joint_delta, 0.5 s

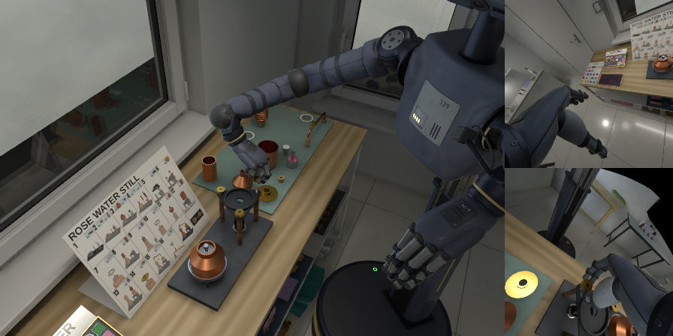R joints 46 39 -46 79 92 -103 -101, 476 -237 206, 0 0 -100, -68 74 0, 18, tips 15 32 124, 24 66 125, 6 64 125, -10 42 56, -22 41 51. L joints 49 79 -10 128 83 -99 40, 411 351 521, 0 0 -100, -100 0 0, 96, tips 15 12 123, 21 -106 124, 4 -106 125, -13 -107 122, -28 -104 102. Torso joints 802. Base. Camera 811 645 1077, -26 -70 -66, -94 33 2

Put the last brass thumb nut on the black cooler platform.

R511475485487492496493485t501511497i499495499m500495498r500500500l501500500 L498501501499501502499500 B500500500
